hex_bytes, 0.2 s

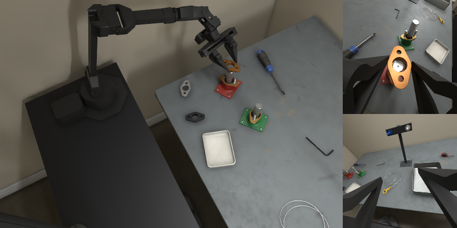R 214 768 -158, 69 42 59, 65 1 -76, 66. L 126 933 628, 46 68 -57, -77 -1 -64, 41. Camera 1086, -8 90 42, 100 9 0

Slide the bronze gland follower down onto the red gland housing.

8008008008008008000007BC80A83580A7FE801724
